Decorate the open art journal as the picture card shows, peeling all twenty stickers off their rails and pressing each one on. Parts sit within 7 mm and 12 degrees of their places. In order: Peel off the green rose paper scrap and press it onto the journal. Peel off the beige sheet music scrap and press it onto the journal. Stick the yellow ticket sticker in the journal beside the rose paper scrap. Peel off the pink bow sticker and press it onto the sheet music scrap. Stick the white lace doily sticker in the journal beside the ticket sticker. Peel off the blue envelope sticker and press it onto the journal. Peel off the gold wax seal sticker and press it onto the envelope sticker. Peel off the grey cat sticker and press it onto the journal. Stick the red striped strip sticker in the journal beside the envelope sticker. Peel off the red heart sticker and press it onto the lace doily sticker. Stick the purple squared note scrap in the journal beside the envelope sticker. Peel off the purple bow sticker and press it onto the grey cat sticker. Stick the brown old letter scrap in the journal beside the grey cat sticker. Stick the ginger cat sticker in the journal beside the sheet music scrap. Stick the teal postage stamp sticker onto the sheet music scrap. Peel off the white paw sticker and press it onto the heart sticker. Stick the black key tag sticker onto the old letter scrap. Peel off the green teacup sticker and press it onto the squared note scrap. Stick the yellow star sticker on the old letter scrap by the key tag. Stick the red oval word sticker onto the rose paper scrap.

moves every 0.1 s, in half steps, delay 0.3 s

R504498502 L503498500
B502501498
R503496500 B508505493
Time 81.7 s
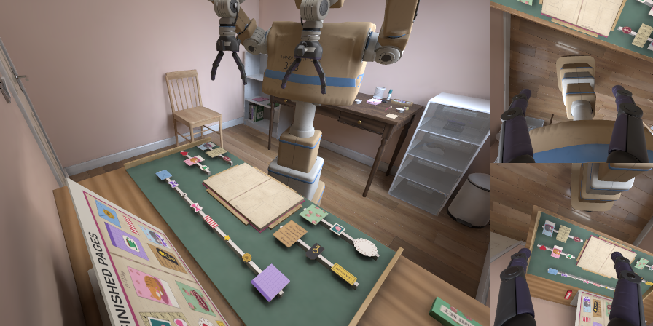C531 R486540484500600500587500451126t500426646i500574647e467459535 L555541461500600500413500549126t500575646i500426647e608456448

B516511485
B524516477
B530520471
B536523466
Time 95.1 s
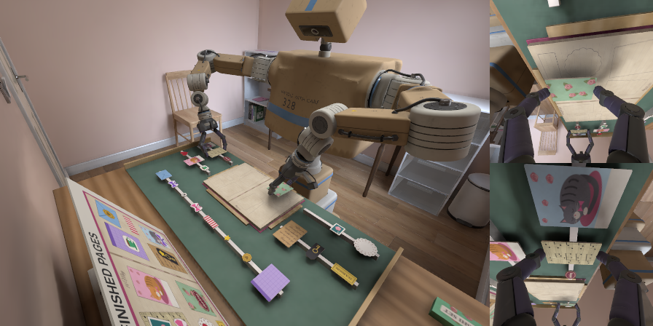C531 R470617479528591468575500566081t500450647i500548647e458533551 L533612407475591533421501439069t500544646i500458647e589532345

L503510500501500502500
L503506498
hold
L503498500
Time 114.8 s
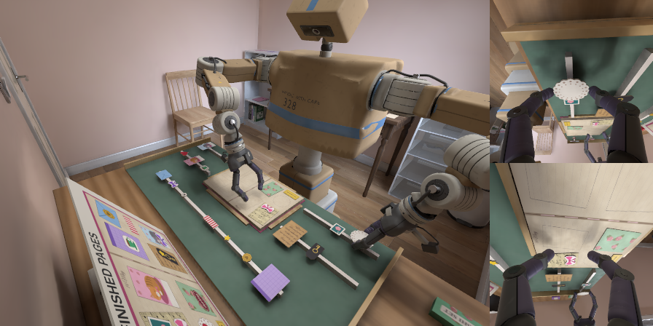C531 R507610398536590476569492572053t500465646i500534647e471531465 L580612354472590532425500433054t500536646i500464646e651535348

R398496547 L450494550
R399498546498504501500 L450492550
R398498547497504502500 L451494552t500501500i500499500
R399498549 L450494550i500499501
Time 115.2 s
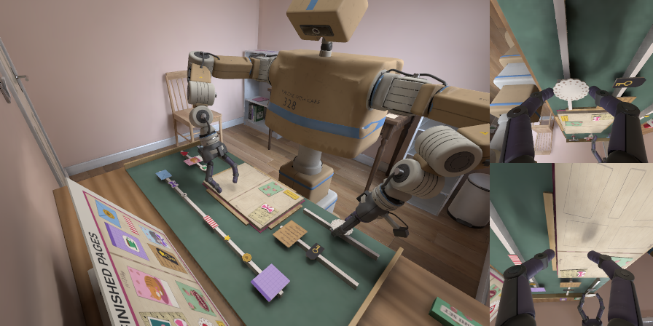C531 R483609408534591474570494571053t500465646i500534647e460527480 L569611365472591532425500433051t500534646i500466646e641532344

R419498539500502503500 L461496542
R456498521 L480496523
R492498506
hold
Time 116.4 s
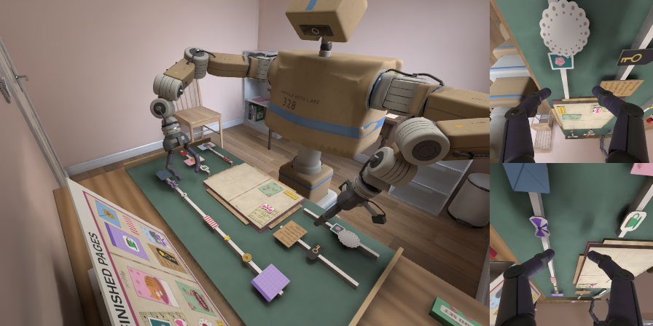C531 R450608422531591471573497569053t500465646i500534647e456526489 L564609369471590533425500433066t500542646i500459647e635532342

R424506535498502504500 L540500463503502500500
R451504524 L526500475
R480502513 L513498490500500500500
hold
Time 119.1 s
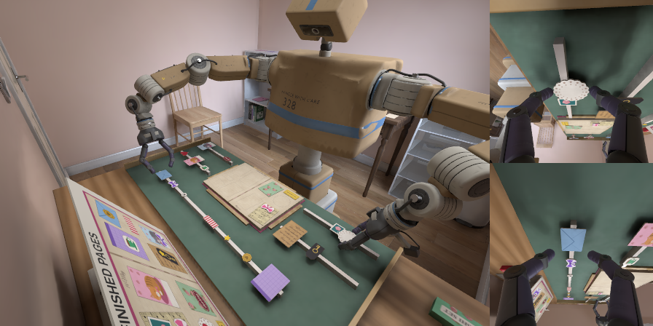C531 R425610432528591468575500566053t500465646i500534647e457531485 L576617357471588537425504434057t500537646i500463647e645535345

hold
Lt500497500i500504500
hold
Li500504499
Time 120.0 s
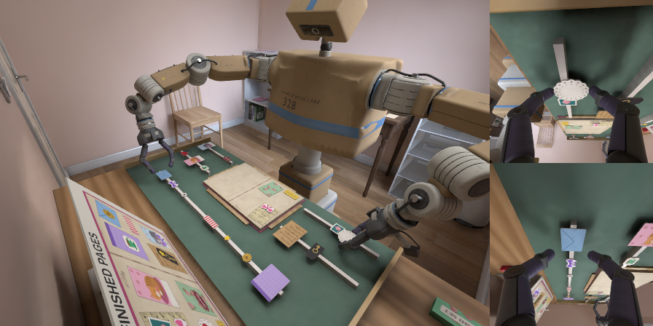C531 R425610432528591468575500566053t500465646i500534647e457531485 L576617357471588537425504434054t500536646i500465646e645535345

L502468503
L502466503
L500472503
L500484503
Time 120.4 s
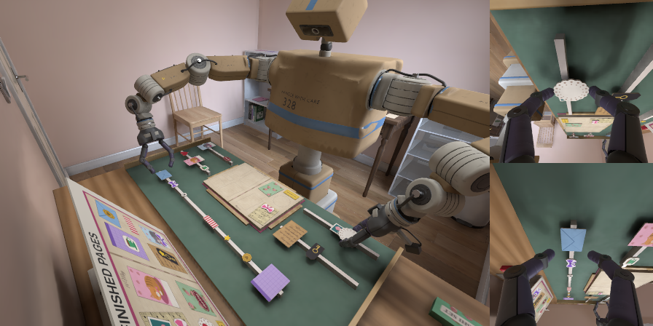C531 R425610432528591468575500566053t500465646i500534647e457531485 L576614357471588537425503434054t500536646i500465646e646535346

hold
L501496502
hold
L494496509
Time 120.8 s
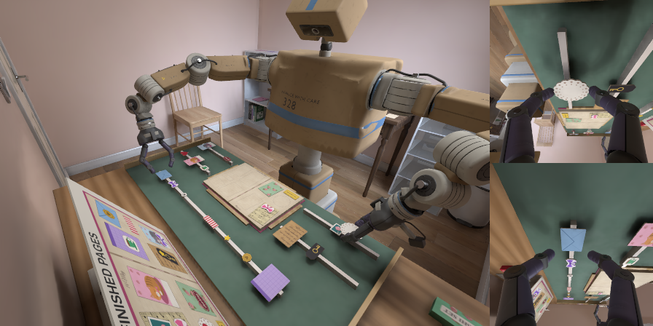C531 R425610432528591468575500566053t500465646i500534647e457531485 L576610357471588537425503434054t500536646i500465646e647533346

R504498505 L476494528
R504500505 L456494545497500500500e462490483
L441494562e446490481
R502502503 L433494571497500500500e430492480
L429498576497500500500e417496480
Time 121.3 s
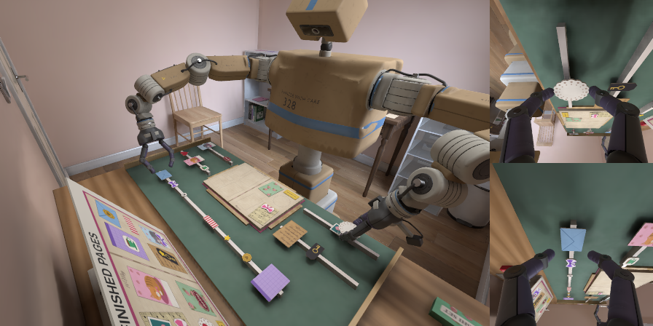C531 R425610432528591468575500566053t500465646i500534647e457531485 L574609359471588537425504434054t500536646i500465646e645533346

R502500503 L428498574496500501500e408494484
R504500505 L430500573e404496489
R504502505 L433502573497500502500
L431506575
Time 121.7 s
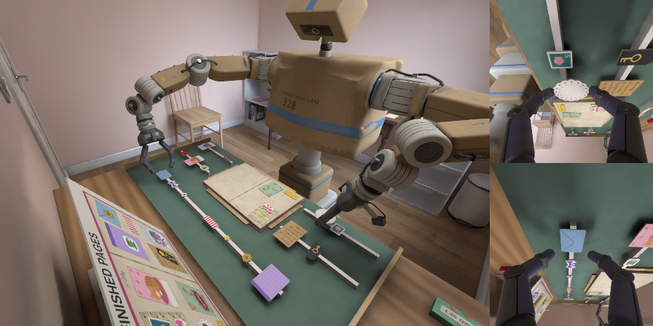C531 R425610432528591468575500566053t500465646i500534647e457532485 L560609372472589535425503434054t500536646i500465646e632531341

R502504503 L431506572498500501500
R504516502 L441506562497500500500
R505528504 L454508549
R505526504 L476514528
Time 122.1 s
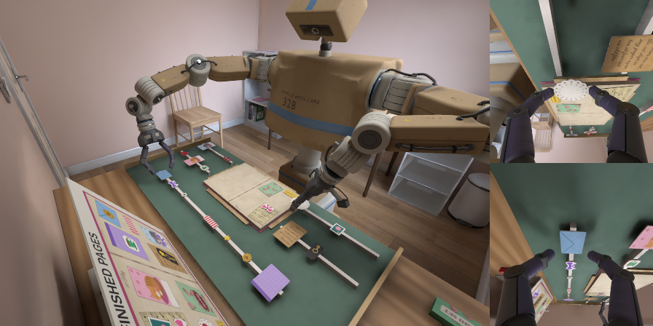C531 R425611432528591468575500566053t500465646i500534647e457532485 L545610387472590533425501434054t500536646i500465646e611531340

R505516504 L494518509
R507506502 L503512500
hold
hold
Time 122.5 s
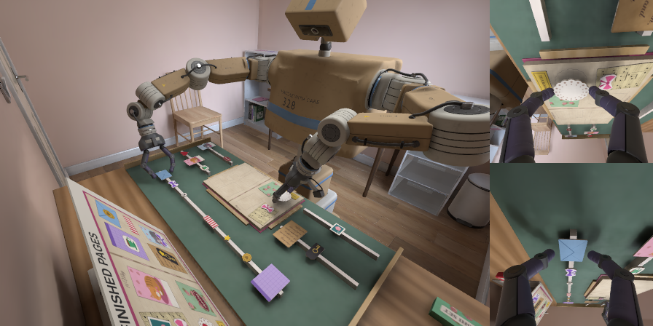C531 R425616432528591468575500566053t500465646i500534647e457536484 L535613396473591532425501434054t500536646i500465646e596533343

hold
hold
R507496502 L503498500
R508496501 L504498499
R508496501
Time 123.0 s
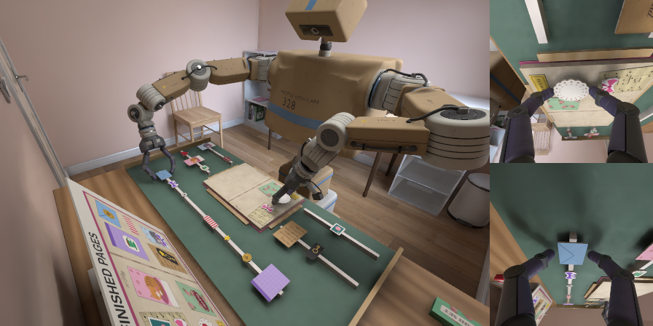C531 R425617432528591468575500566053t500465646i500534647e457537484 L535615396472591532425500434054t500536646i500465646e596534343

hold
hold
Rt500505500i500495500 Li500503500
Lt500499500i500501500
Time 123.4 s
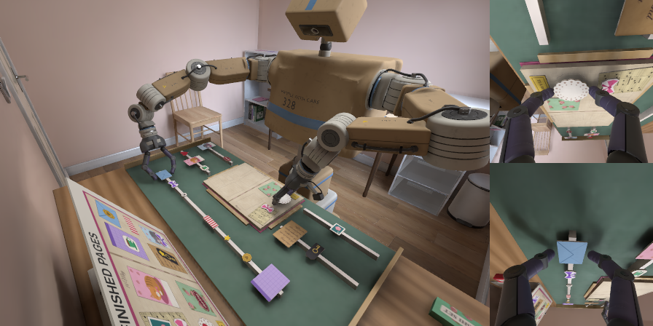C531 R426617432528591468575500566053t500465646i500534647e457536484 L535615396472591532425500434054t500536646i500465646e596535343

Rt500505500i500495500 Lt500501500i500499500
Rt500505500i500495500 Lt500503500i500497500
Rt500503499i500496499 Lt500505500i500496500
Rt500502500i500497500
Rt500503499i500496499
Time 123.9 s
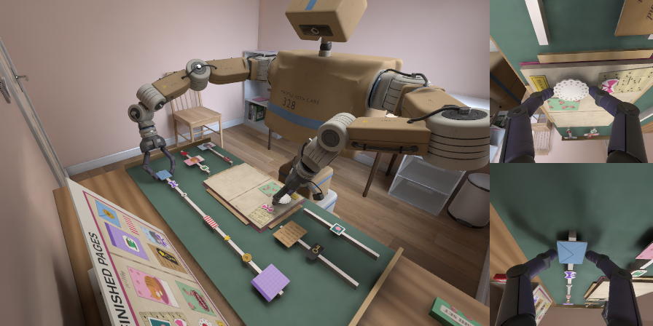C531 R426617432528591468575500566044t500470646i500530647e457536484 L535615396472591532425500434055t500536646i500464646e596535343

hold
R504496505 L500496500i500499500
L496492495497500502500
L488488491496500505500
L476490481495500506500e494490502
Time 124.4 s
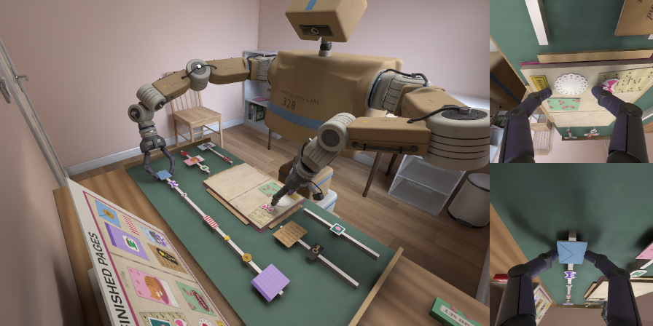C531 R426617432528591468575500566039t500472646i500528647e457536484 L535615396472591532425500434064t500541646i500460646e596535343

L466492471492498509500e492490503
L470494473492500509500
L484498485
R507498502 L494506495
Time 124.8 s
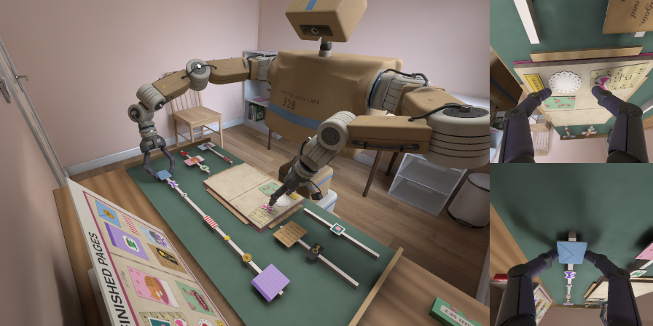C531 R426617432528591468575500566039t500472646i500528646e457536485 L532613394470590530425497434064t500541646i500460646e596533343

L500510500
hold
hold
hold
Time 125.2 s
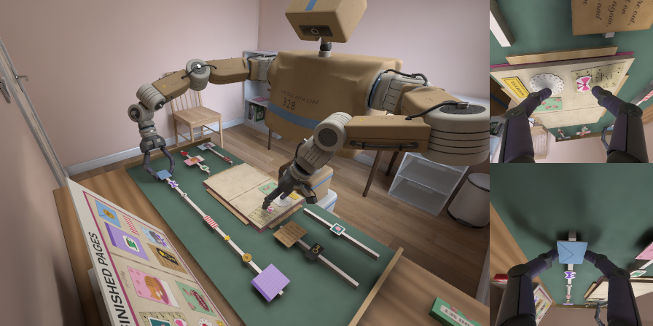C531 R426617432528591468575500566039t500472646i500528646e457536485 L528614389467590527425492434064t500541646i500460646e595533343

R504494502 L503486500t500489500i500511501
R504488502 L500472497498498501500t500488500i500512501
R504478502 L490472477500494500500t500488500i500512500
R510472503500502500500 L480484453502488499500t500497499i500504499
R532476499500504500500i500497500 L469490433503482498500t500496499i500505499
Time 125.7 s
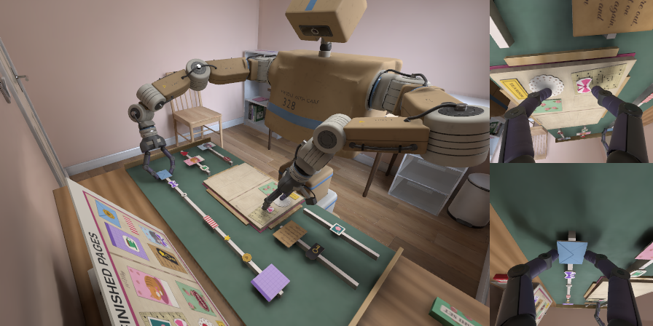C531 R426617432528591468575500566039t500472646i500528646e457536485 L528614389467590527425492434061t500539646i500462646e595533343

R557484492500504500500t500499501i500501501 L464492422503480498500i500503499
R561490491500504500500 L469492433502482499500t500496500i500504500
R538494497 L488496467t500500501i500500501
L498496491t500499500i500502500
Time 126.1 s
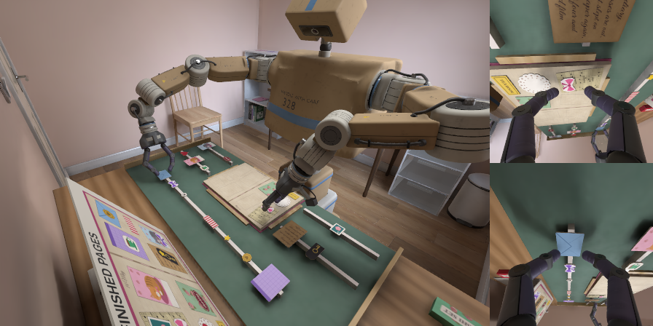C531 R427613432528591468576500565034t500474645i500524646e456532488 L524610381466590525430493429040t500529646i500472646e596531343

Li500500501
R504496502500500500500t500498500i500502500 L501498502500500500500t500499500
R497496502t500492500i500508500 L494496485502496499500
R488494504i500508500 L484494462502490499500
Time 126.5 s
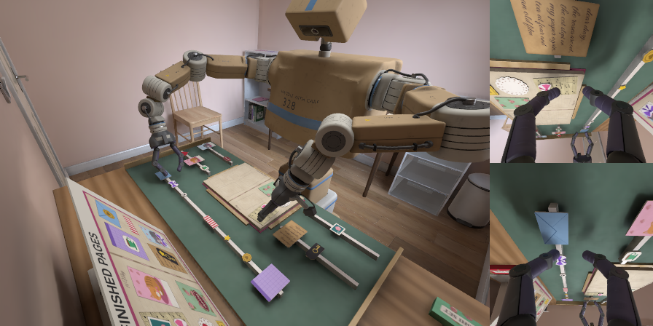C531 R435612430527591467577500564036t500473646i500526647e453529494 L520609371464590523436495423034t500526646i500475646e596531343

R481494504500498500500 L473494438502484499500i500500499
R478494507500496500500 L466496425503480498500
R473494508 L460500417503478498500
R473494508500498500500 L460502417502478499500
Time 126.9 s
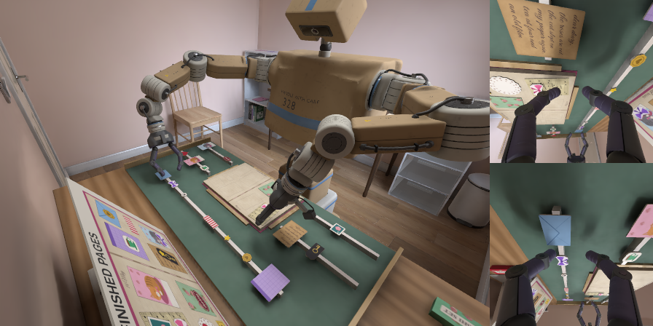C531 R433612430527591467577500564049t500466646i500532647e454529493 L517609366464590523439496421034t500525646i500475647e595531343

R476496508500498500500 L465506424502478499500
R482498506 L472506436502482499500
R491508504 L482516459500488500500
R498522504 L492526483
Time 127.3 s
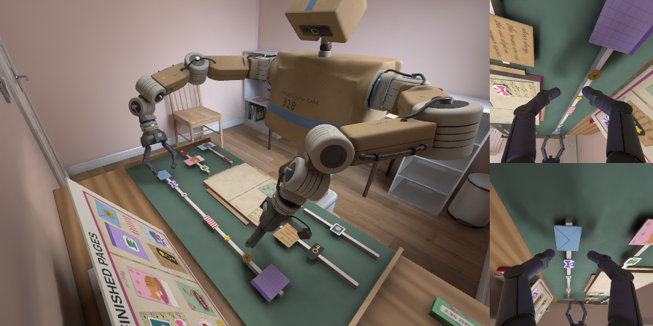C531 R427611431528591468575500566052t500465646i500534647e456531487 L509610349463591520452499412033t500525646i500475646e589531345

R504530505 L500530497
R505522504 L502522503
R505512504 L502512503
hold
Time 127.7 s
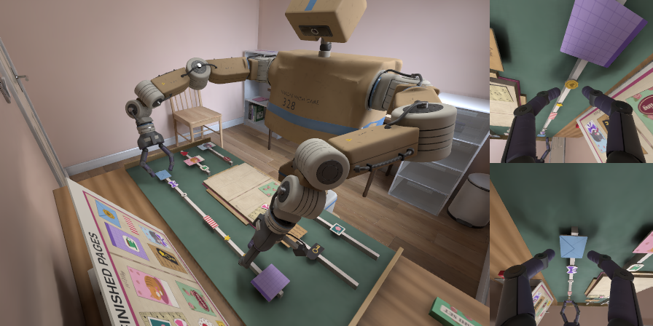C531 R424615432528591468575500566052t500465646i500534647e458535483 L506614341462591518458501409033t500525646i500475646e583534348

hold
hold
hold
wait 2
L505498504
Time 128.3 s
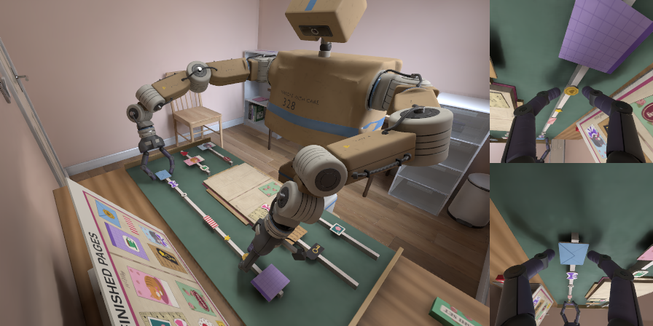C531 R424617432528591468575500566052t500465646i500534647e458538483 L506617341462591518458500409033t500525646i500475646e583536348

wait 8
Rt500505500i500495500
R508496504
Rt500505500i500495500
Rt500501500i500498500
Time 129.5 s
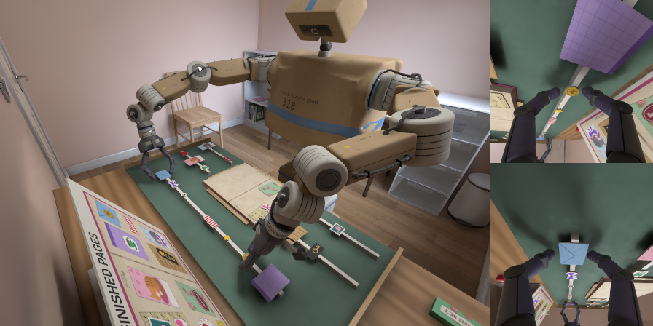C531 R424617432528591468575500566052t500465646i500534647e458538483 L506617341462591518458500409033t500525646i500475646e583536348

Rt500503499i500495499
Rt500501500i500499500
Rt500503499i500496499
hold
